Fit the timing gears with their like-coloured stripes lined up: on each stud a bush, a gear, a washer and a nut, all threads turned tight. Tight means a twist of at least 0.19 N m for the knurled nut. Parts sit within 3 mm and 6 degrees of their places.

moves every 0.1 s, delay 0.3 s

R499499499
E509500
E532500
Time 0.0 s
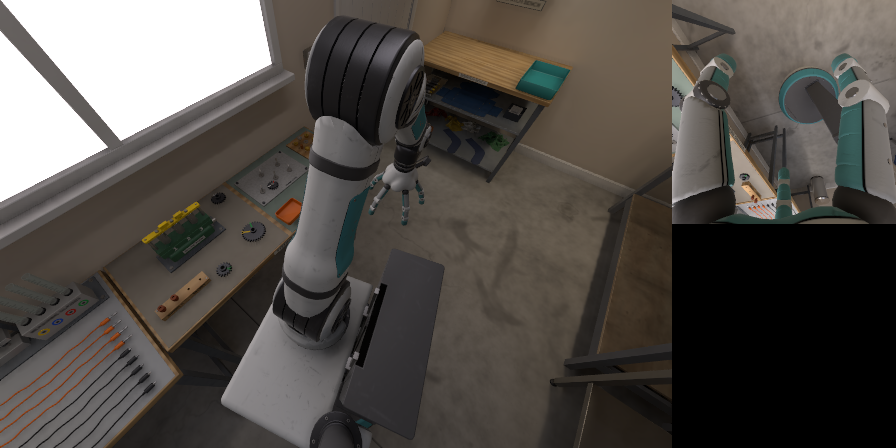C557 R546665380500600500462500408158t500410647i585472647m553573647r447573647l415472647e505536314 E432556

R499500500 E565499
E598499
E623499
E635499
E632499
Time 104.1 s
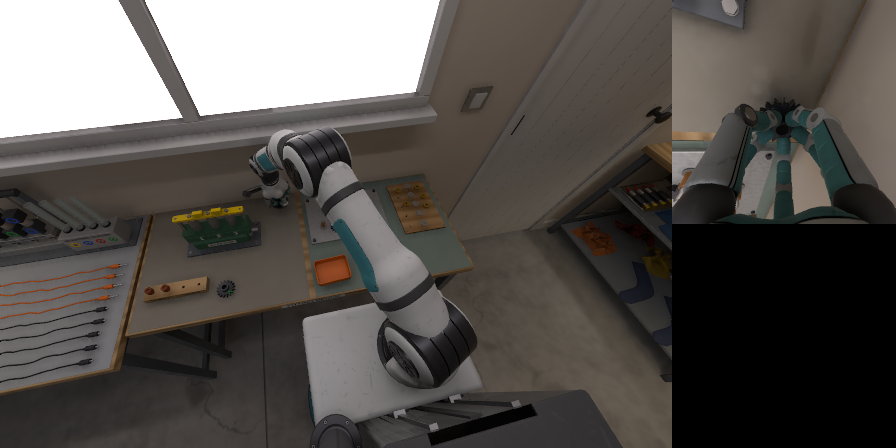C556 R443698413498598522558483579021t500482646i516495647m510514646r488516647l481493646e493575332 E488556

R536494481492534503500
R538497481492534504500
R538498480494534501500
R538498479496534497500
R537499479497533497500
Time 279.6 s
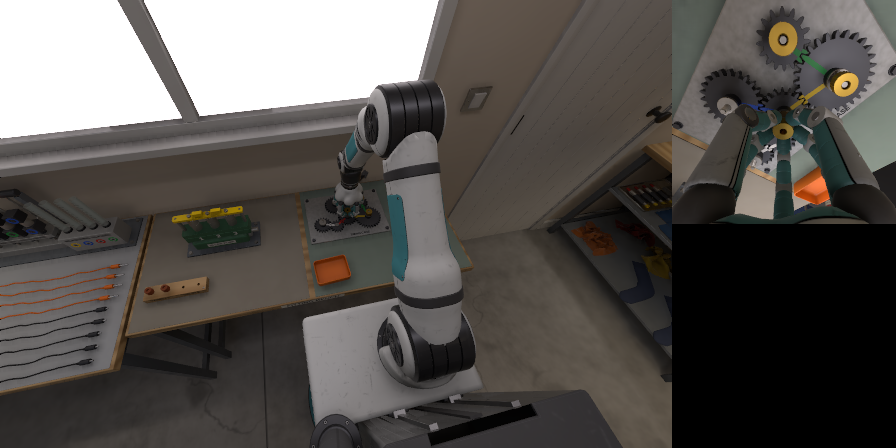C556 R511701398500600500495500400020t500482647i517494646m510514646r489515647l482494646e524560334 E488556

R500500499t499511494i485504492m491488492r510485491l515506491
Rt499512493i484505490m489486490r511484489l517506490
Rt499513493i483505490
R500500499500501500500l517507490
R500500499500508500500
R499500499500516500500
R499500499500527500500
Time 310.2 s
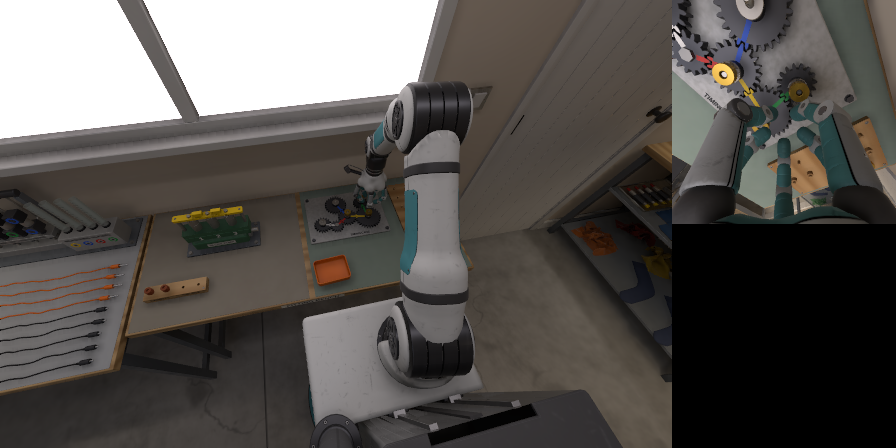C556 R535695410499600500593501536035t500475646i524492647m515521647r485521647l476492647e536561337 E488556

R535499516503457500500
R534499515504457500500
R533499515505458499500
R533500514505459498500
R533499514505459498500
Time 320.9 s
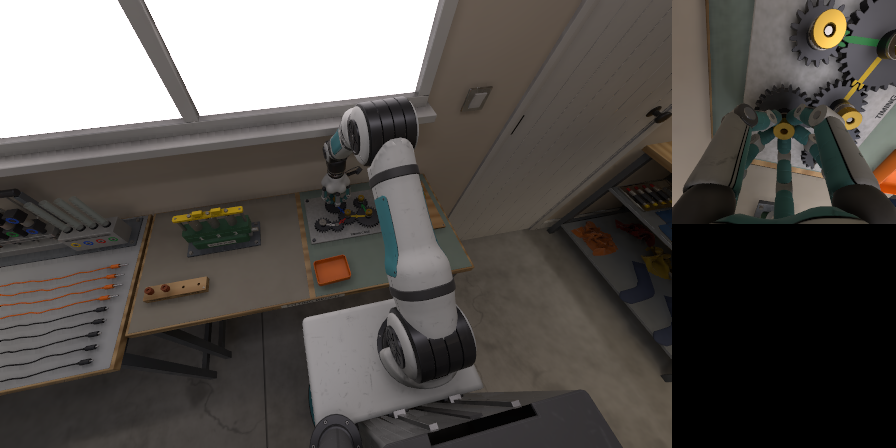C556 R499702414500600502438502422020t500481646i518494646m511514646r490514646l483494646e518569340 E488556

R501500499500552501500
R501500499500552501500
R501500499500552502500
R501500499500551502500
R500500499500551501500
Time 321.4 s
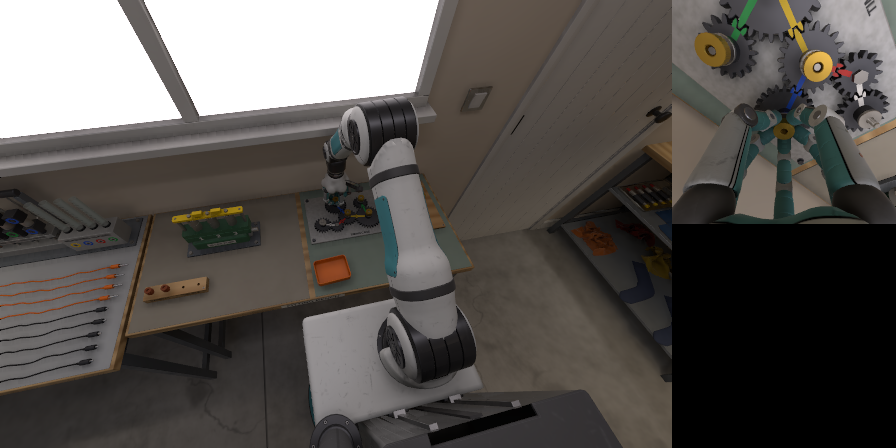C556 R499702414500600502400500510020t500481646i518494646m511514646r490514647l483494646e518569340 E488556

R500500499500552501500
R500500499500552502500
R500500499500551502500
R500500499500551502500
R500500499500552502500
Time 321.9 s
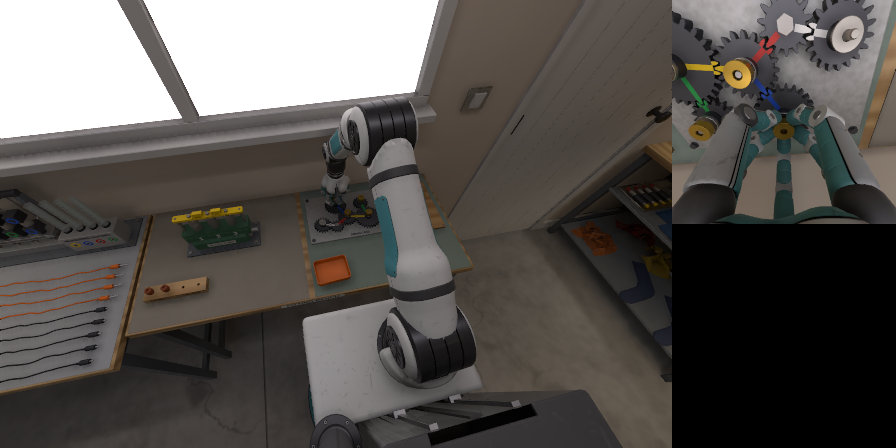C556 R499702414500600502454498589020t500481646i518494646m510514646r490514647l483494646e518569340 E488556

R500500499500552501500
R500500499500551501500
R500500499500551502500
R500500499500552502500
R499500499500552502500
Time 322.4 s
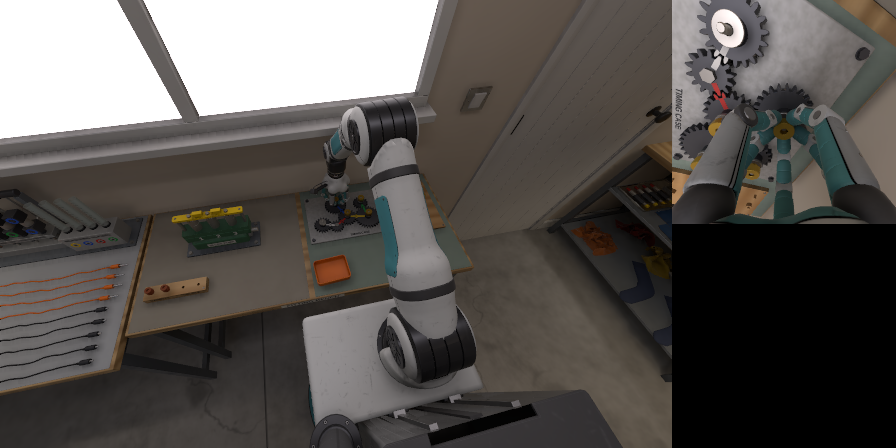C556 R499702414500600502548498588020t500481646i518494646m510514646r490514647l483494646e518570340 E488556

R499500499500551501500
R499500500500550501500t501512493i481506489m491485490r510484489
R499500500500545501500t501512493
R500500500501537501500t501512493
R500500500501521501500t501512493
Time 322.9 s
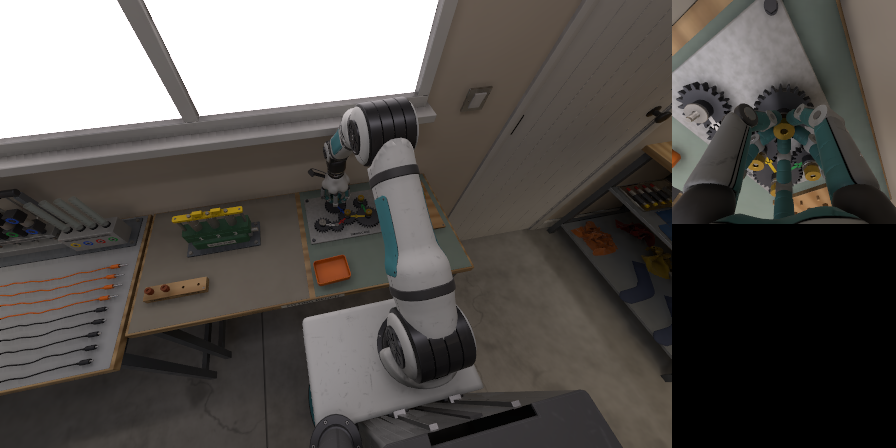C556 R499702414500600502600500508020t500482646i518494646m511515646r490514647l483495646e518570341 E488556

Rt501512494
hold
Rt501512494m490485490
R501499499500500500500t501512493
Rt501512494r510484490
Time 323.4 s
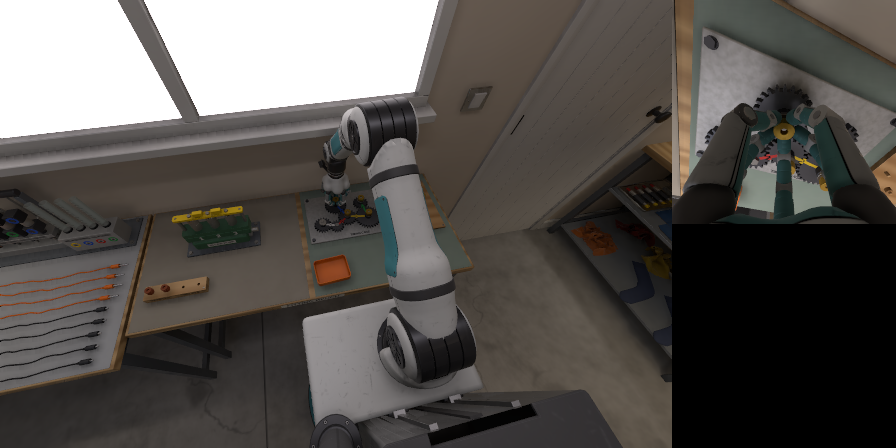C556 R499702414500600502593501464020t500481646i518494646m511514646r490514646l483495646e518570341 E488556

Rt501513494
Rt501513494i481507489
R501499499t501513494
Rt501513493
Rt501513493
Rt501513493
Rt501512493i482507489m490486491r509485490l516504491
R501499499500501500500t501506497i491503495m495493496r504493496l508502496
R500500500500502500500t500499500i499500500m500499500r501500500l501500500
R499500500501497500500i501500500m500501500r500501500l499500500
R500500500501490500500t500499500i501500500
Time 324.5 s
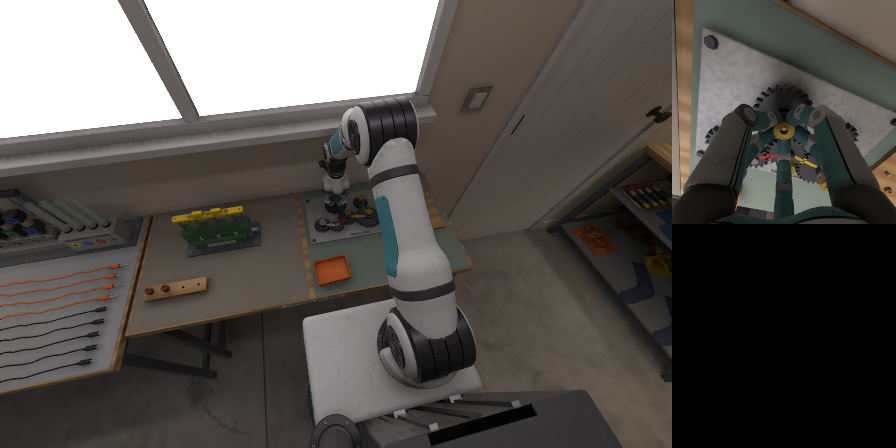C556 R499702413500600502593501464020t500481647i518494646m511514646r490514647l483494646e518569340 E488556

R500501500500476500500t500499500m500500499r499500499l499499499
R500500500500460500500t500498500i501499499m501500499r499500499
R501499500500452499500t500496500i504498500m503502499r498503499l496498500
R501499499501449499500m503502499l496499500
R501499499501449499500i502499500r499503499
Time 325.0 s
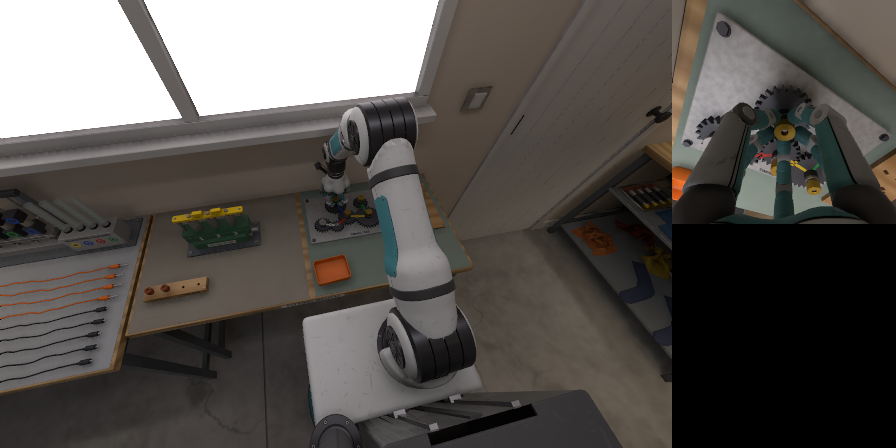C556 R499703414500600502600501499026t500479647i520494646m512517647r487516647l481493646e518570341 E488556

R501499499500449499500m501501500r499502500
R501499499500449499500m500501501
R501499499500449499500
R501499499500449499500
R501499500500449499500i501500500
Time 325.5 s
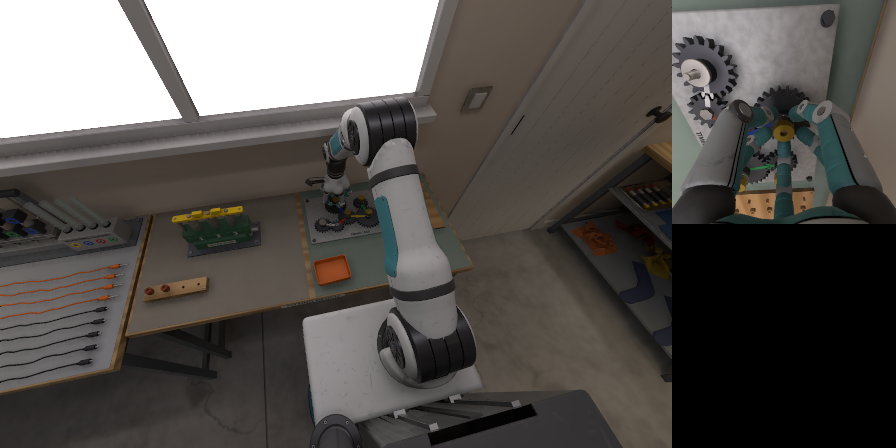C556 R499703414500600502557498582032t500476647i523492646m515519646r486519646l477492646e518570340 E488556

R501499500500449499500
R501499499501449499500
R501499499501449499500
R501499499500449499500
R501499499500449499500
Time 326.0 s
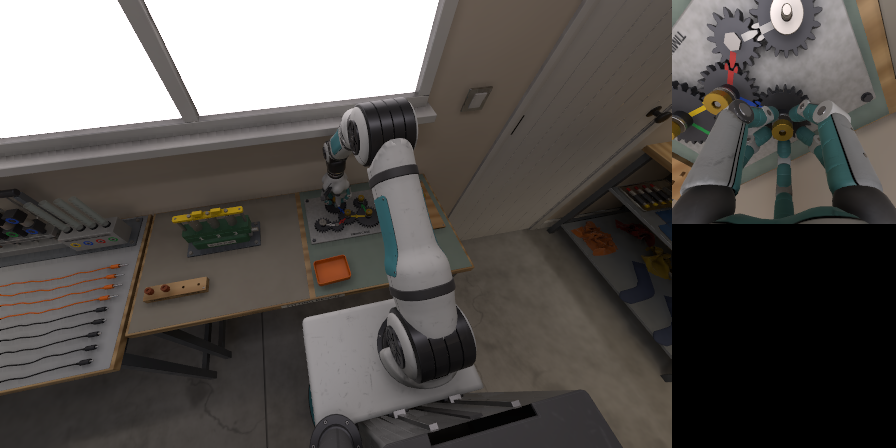C556 R499703414499600502463498593032t500476647i523492646m514520647r486520646l477492646e518570340 E488556

R502499499500449499500
R502499499501449499500
R501499499501449499500
R501499499501449498500
R501499500500449498500
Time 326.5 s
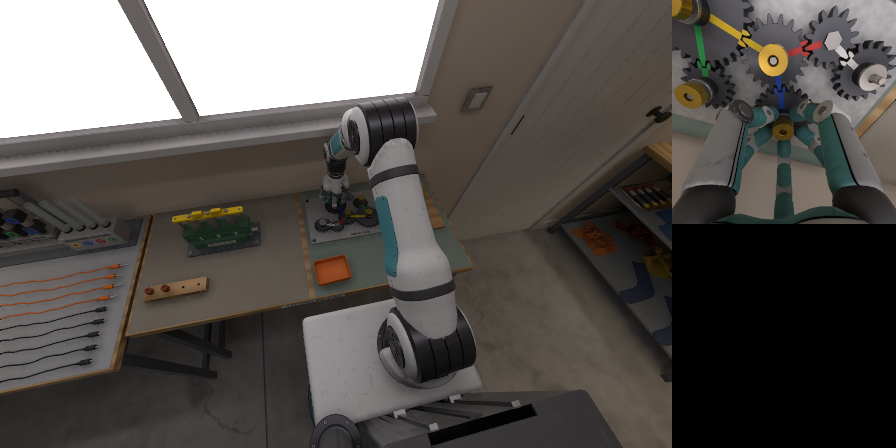C556 R499703414499600502402499521032t500476647i523492646m514520647r486520646l477492646e518570340 E488556

R501499499500449499500
R501499499500449499500
R501499499501449499500
R501499499500449499500
R501499499500453499500
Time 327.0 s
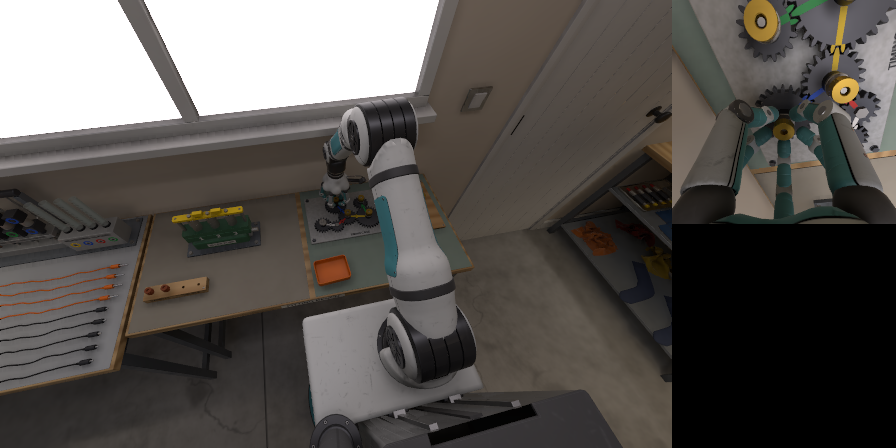C556 R499703414500600502428501430032t500476647i523492646m514520647r486520646l477492646e518570340 E488556

R501499500500459499500
R501499500500473500500
R501499499500489500500
hold
hold
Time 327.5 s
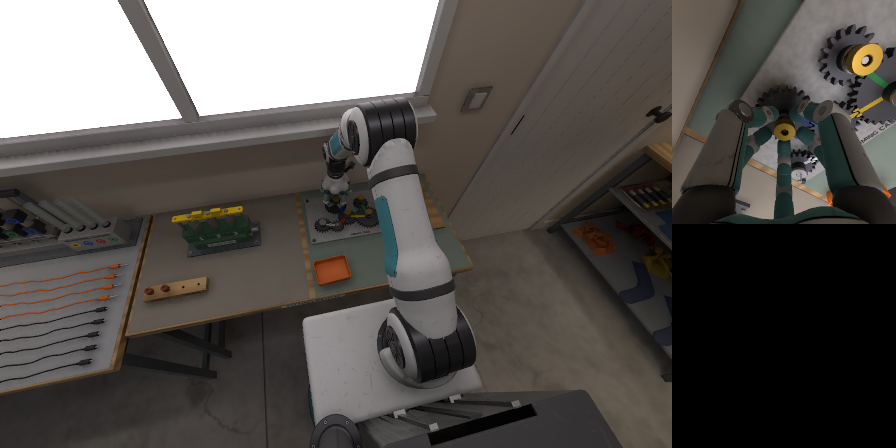C556 R499703414500600502499502400032t500476647i523492646m514520647r486520646l477492646e518570341 E488556

Rt500501500l499500500
R501498500501501501500t500504500i497501500m498497500r502498500l503501500
R501497500501503501500t500505500i496502500m497496500r502497500
R501497499500509500500t500505500m497496500l504501500
R501498499499516500500t500505500i496502500m497496500r502496500l504501500
R501499499500530501500i496501500m499499499r502496500l504501500
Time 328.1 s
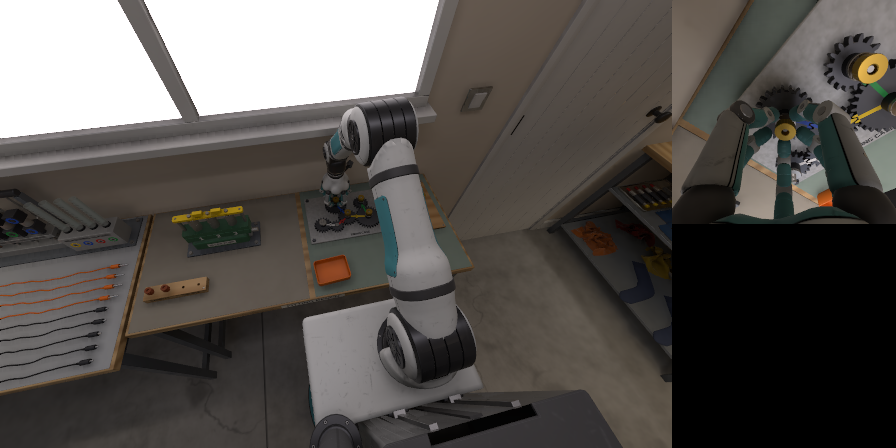C556 R499702414499600503499503400028t500479647i522493646m513518647r487518646l479493646e518569340 E488556

R501500499500544501500t500500499i500499500r502497500l504502500
R501499499500550501500i501500500m499500499r500501500l504502500
R501500499500550501500t500505498i495502498m496496498r502497498l503501498
R501499499500550502500t500511496i487505494m493490495r506491495l509502495
R501499498500551502500t500515493i481507490m489485491r510486491l515503491
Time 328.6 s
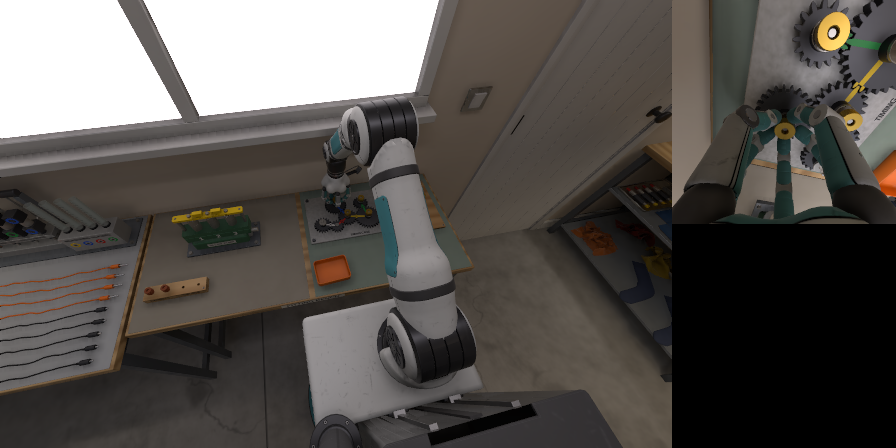C556 R499702414500600502439502421024t500480647i520493647m513517647r489516647l483495647e518569340 E488556

R501499498499551501500t500516492i481507489m489485490r511485490l517503490
R500499499499551501500
R500499499500551502500t500515492m491485491r511486490
R500499499500551502500l517502490
R500499499500551501500
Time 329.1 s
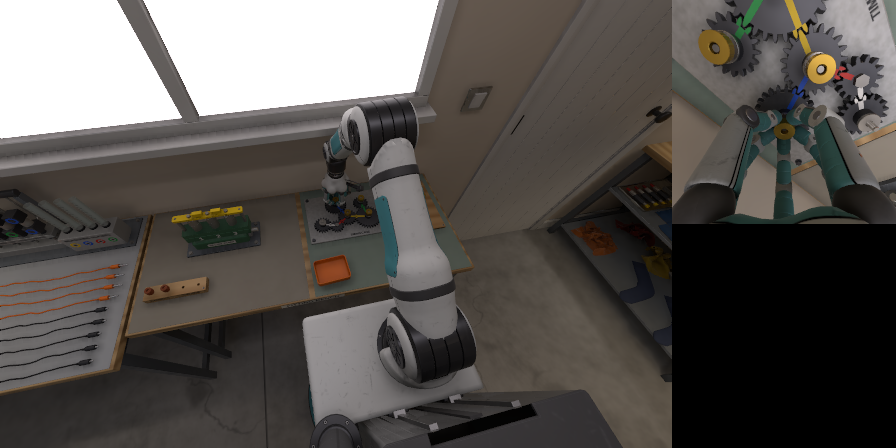C557 R499702414500600502400500505020t500482647i518494646m511515646r489514646l483495646e518569340 E488556

R500499499500551501500
R500499499500550502500
R500499499500550502500
R499499499500551502500
R499499499500551502500
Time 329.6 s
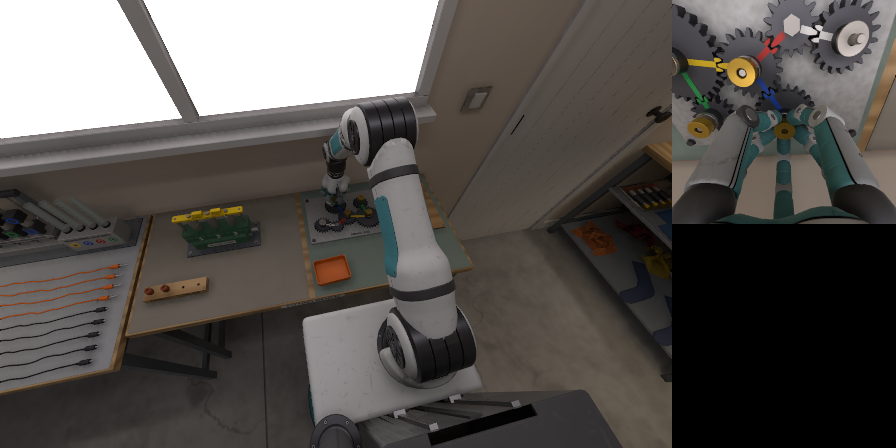C556 R499702414500600502448498586020t500482647i518494646m511515646r489514646l483495646e518569340 E488556

R499499499500551501500i482505489m492484490r512487490
R499499500500551501500
R499499500500551502500
R499499500501551502500
R499499500501550501500
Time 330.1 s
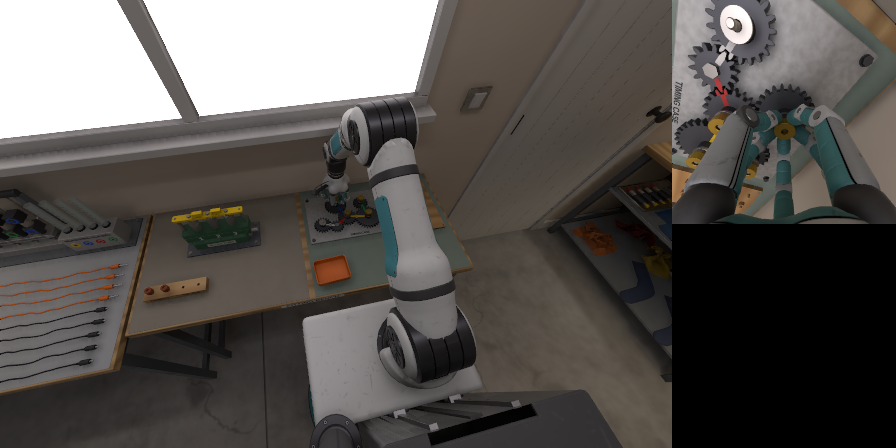C556 R499703413500600502542499591020t500482647i518494646m511515647r490514646l484495646e518570340 E488556

R499499500500550501500
R500499500500551502500
R500499501501550502500m492484490l517501490
R500499501500544501500
R500499501500536501500
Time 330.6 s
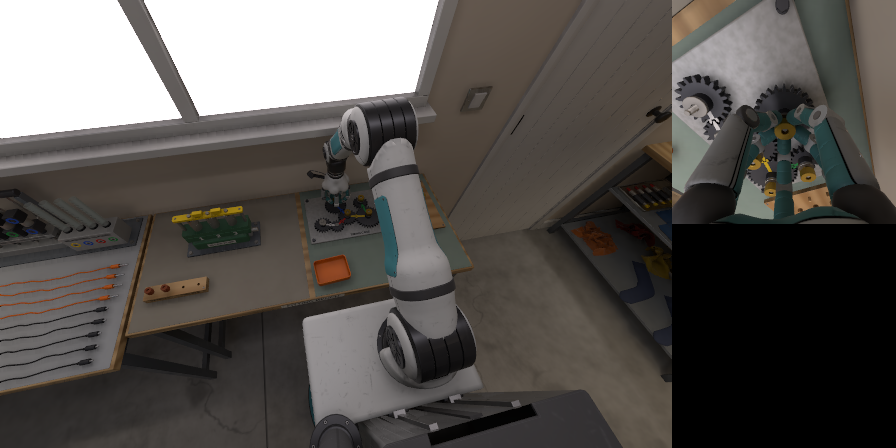C556 R499703413499600502599500516020t500482647i518494646m511515647r490514646l484495646e518570340 E488556

R500499501501521500500
R500499500501507500500
Ri481505489l517500491
hold
Rt500511494i485504492m494488493r508490493l512500493
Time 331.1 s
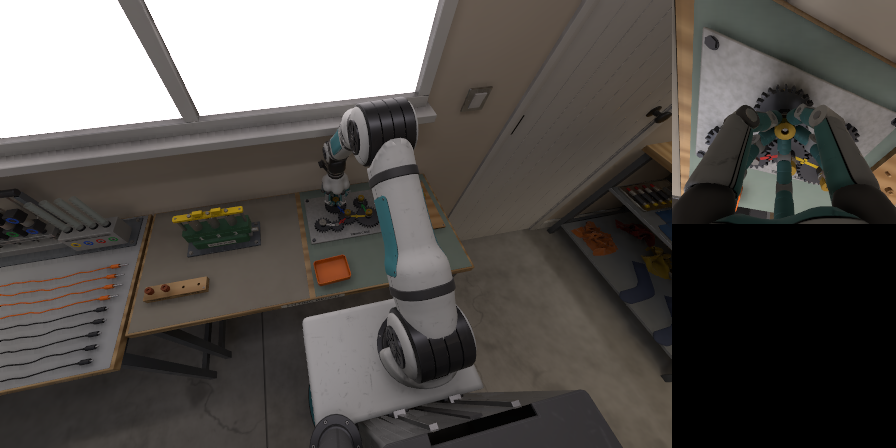C556 R499703413500600502593501463020t500482647i519494647m512515647r490514646l484495645e518570341 E488556

R501499501500500500500t500504498i495501498m498496498r503496498l504500498
Rt500499500i501500500m500501500r500501500l499500500
R501499501500494500500
R501499500501485500500t500499500m501500500r500501500
R501499500501470500500i501499500m501500500l500499500
R501499500500455499500t500497499i503499499m502502499r499502499l498499499
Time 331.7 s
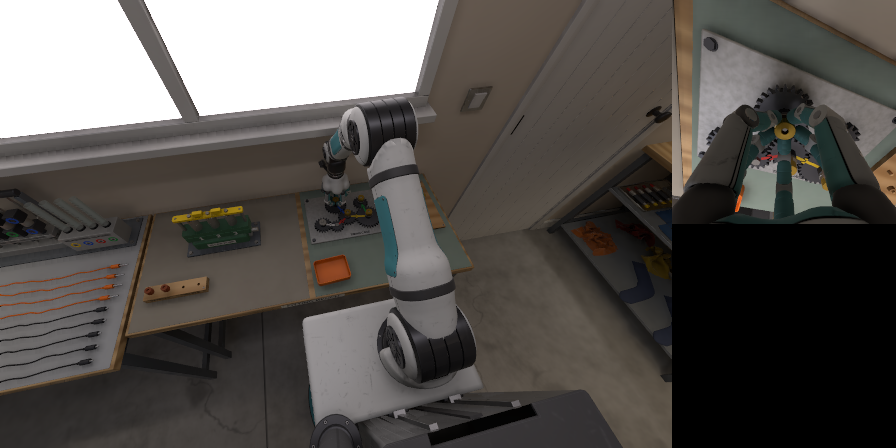C556 R499702414500600502593501464023t500481647i520494647m512517647r489516646l482495646e518570341 E488556

R501499500500449499500t500495499i504498499m503504499r497504499l495498499
R501499499500449499500i503499500m502503500l494498500
R501499499500449499500r497504500
R501499499500449499500r499501500l498500501
R501499499501449499500r500500501l500500501
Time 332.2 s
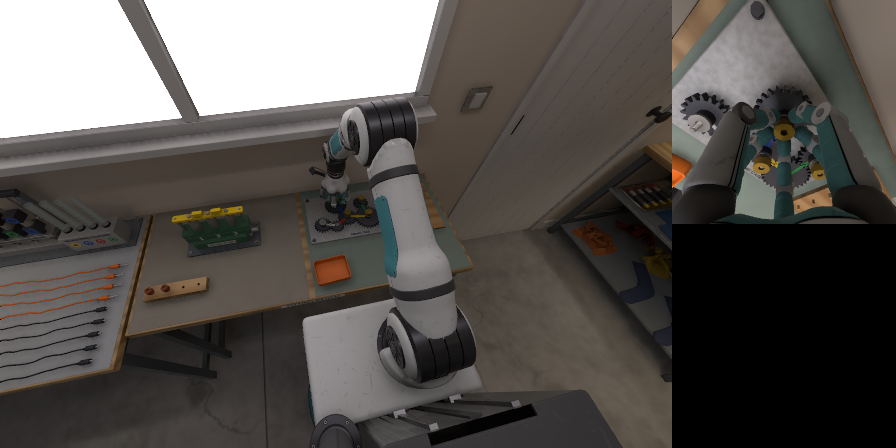C556 R499703414500600502594500535030t500477646i522493646m514519646r487519646l479493645e518570340 E488556

R501499499501449499500
R501499499500449499500r500499501
R501499500500449499500
R501499500500449499500
R501499499500449499500
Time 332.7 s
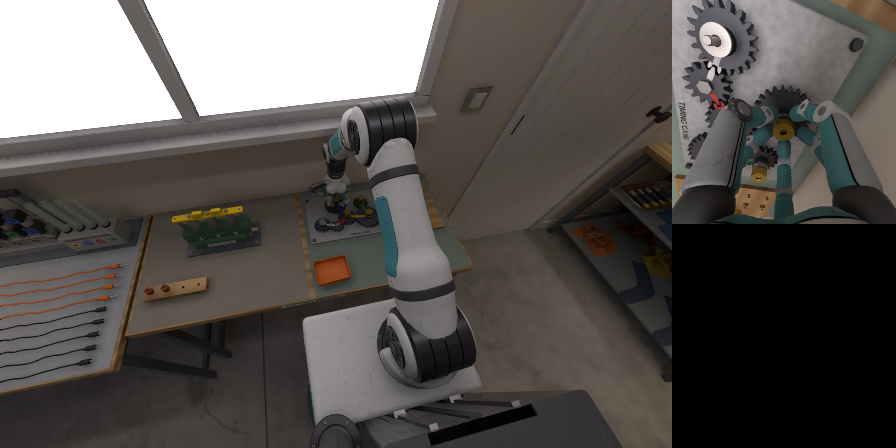C556 R499703414500600503533498594034t500475646i524492647m515520647r485521646l476492647e518569340 E488556

R501499499500449499500
R501499499500448499500
R501499499501448499500
R501499499501449499500
R501499499500449498500
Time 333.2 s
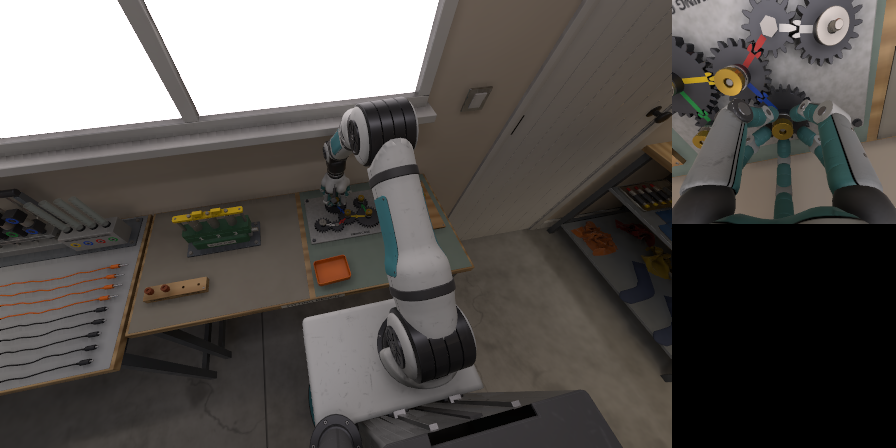C556 R499703414499600502432498573034t500475646i524492647m515520647r485520647l476492647e518570340 E488556

R501499499500449498500
R501499499500449499500
R501499500501449499500
R502499500501449499500
R501499499500449499500
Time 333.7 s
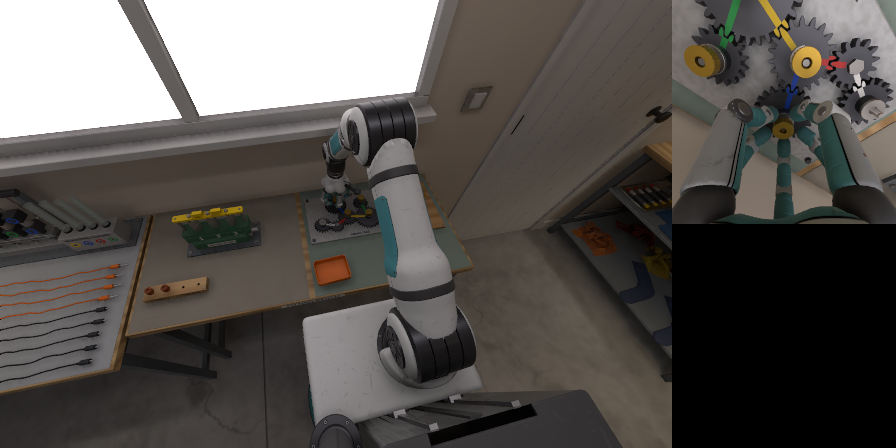C556 R499703413500600502401500484034t500475646i524492647m515520647r485520647l476492647e518570340 E488556

R501499499500449499500
R501499499500450499500
R501499499500455499500
R501499499500463499500
R501499499500479500500
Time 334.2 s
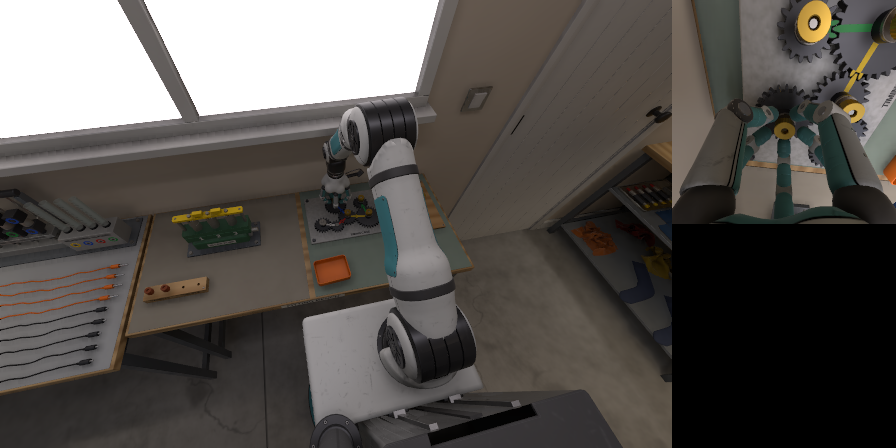C556 R499703414500600502450502413034t500475646i524492647m515520647r485520647l476492647e518570340 E488556

hold
hold
hold
R501498499501501500500t500503501i497501500m497497500r503497500l503501500
R501497499501503500500t500504501i495501500m497496500r503495500l505502500
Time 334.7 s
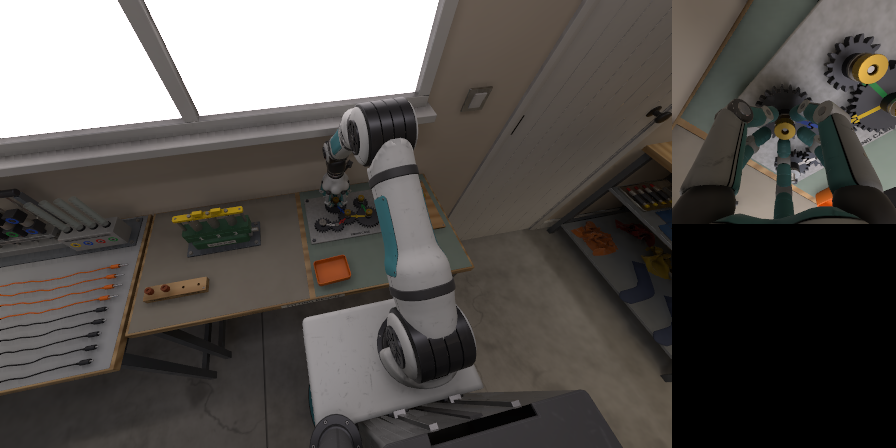C556 R499703414500600502502502400034t500475646i524492647m515520647r485520647l476492647e518570340 E488556

R501497499500508500500t500505500m497495500r504495500
R502498500500516501500t500506500i495502500m497495500r504495500l505502500
R501499500500531501500t500506500i495502500m496495500r504495500l505502500
R501499499499544501500t500500499i500500499m499499499r501499499l505501500
R501500499499549501500t500504498i496502498m496496497r503495497l504501498
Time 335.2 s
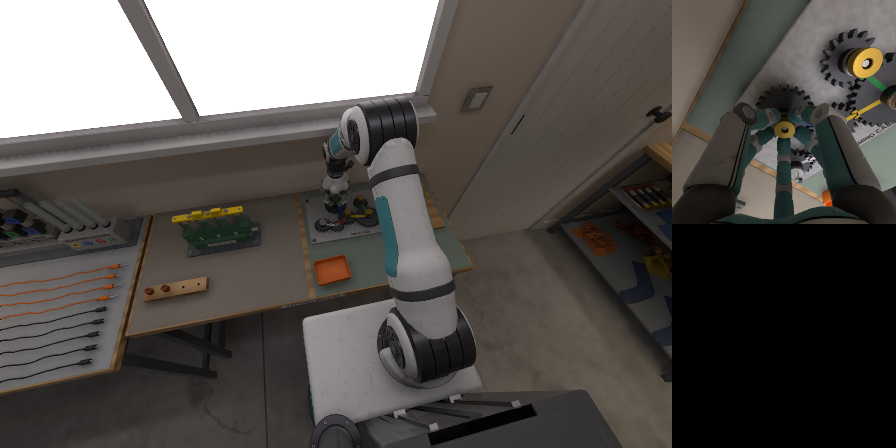C556 R499702414500600503488502401024t500480647i520493647m512516647r489516647l481494647e518569340 E488556

R501500499500551501500t500509495i489505494m492490493r507489493l510503494
R501499499500551501500t500514493i482507490m488485490r511484490l516505490
R501499499500551502500t500515492i481507489m487483488r512483488l518506489
R501499499500551502500
R500499499500551501500
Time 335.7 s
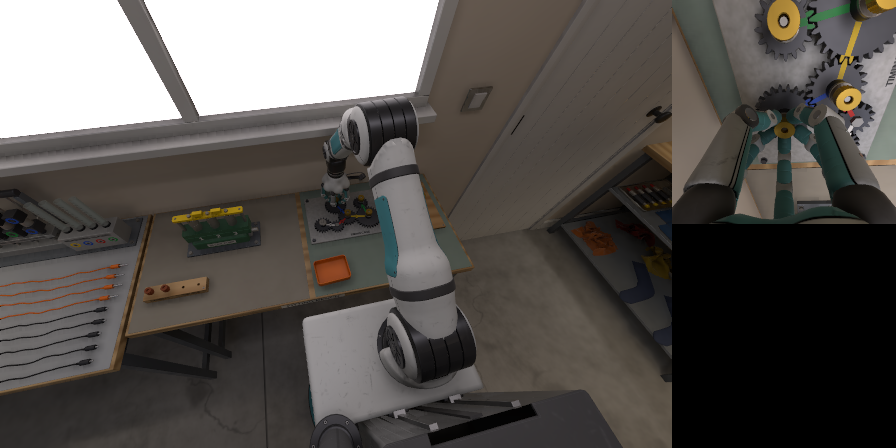C556 R499702414500600502419501441021t500482647i518493647m512515647r490515647l483495647e518569340 E488556

R500499499500551501500m488484489l517505489
R500499499500551501500
R500499499500551502500
R500499499500550502500
R500499499500550501500
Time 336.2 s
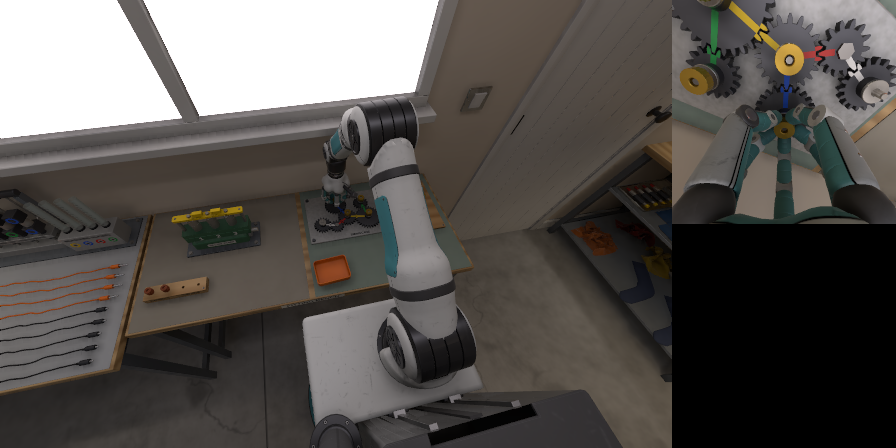C556 R499702414500600502410499543020t500482647i517493646m512514647r490514647l483495646e518569340 E488556

R500499499500551501500
R500499499500551502500
R500499499500551502500
R500499499500551502500i483508490
R499499500500551501500
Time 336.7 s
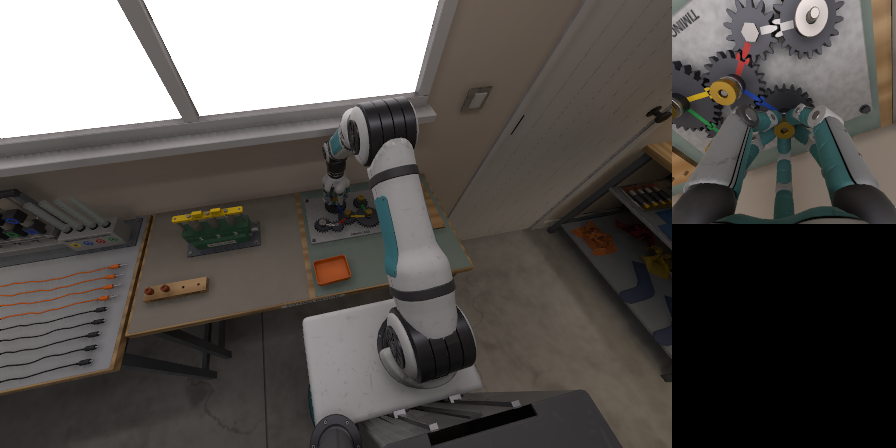C556 R499702414500600502485498599020t500482647i517493646m512514647r490514647l483495646e518569340 E488556

R499499500500551501500
R500499500500551502500
R500499500501551502500
R500499500501551501500
R500499500500551501500
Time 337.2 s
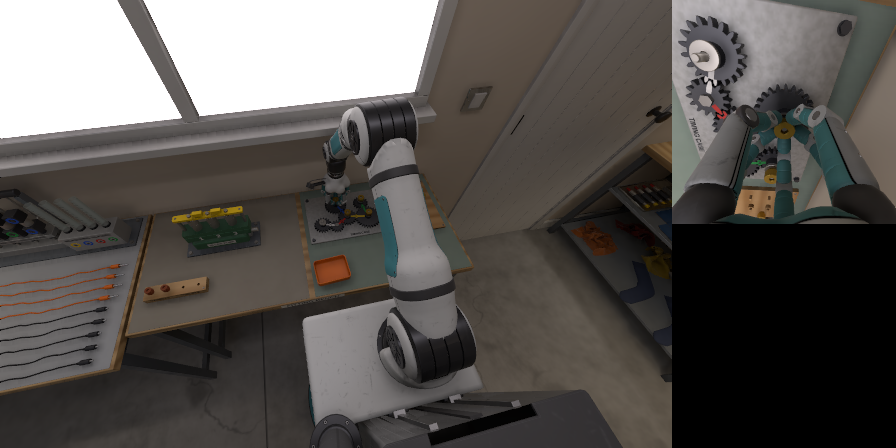C556 R499702414500600502573499568020t500482646i517494646m512515647r490515647l483495646e518570341 E488556

R500499500500549502500
R500499500500544501500m487484489l517504491
R500499500500536501500
R501499500501521501500
hold
